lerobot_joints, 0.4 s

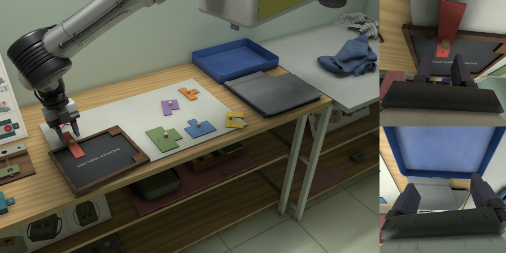R joints -5 51 -11 116 48 -93 26, 351 -400 212, 0 0 -100, 0 -100 0, 94. L joints 32 59 -73 84 71 -66 14, 359 433 76, -23 -2 -97, -19 -98 7, 36. Torso joints 550. Base. Camera -581 831 826, 57 -56 -60, -70 -71 1
{"right_j1.pos": -5.4, "right_j2.pos": 51.4, "right_j3.pos": -10.8, "right_j4.pos": 115.6, "right_j5.pos": 48.3, "right_j6.pos": -93.1, "right_j7.pos": 26.3, "right_grip.pos": 100, "left_j1.pos": 32.0, "left_j2.pos": 58.9, "left_j3.pos": -73.2, "left_j4.pos": 83.8, "left_j5.pos": 70.9, "left_j6.pos": -65.6, "left_j7.pos": 13.7, "left_grip.pos": 38, "t1.pos": 549.9, "forward.pos": 0.0, "left.pos": 0.0, "turn_left.pos": 0.0}

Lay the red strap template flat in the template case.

{"right_j1.pos": -5.5, "right_j2.pos": 51.4, "right_j3.pos": -10.7, "right_j4.pos": 115.6, "right_j5.pos": 48.4, "right_j6.pos": -93.0, "right_j7.pos": 26.3, "right_grip.pos": 100, "left_j1.pos": 32.4, "left_j2.pos": 57.4, "left_j3.pos": -72.5, "left_j4.pos": 82.3, "left_j5.pos": 71.5, "left_j6.pos": -67.6, "left_j7.pos": 19.6, "left_grip.pos": 38, "t1.pos": 549.9, "forward.pos": 0.0, "left.pos": 0.0, "turn_left.pos": 0.0}
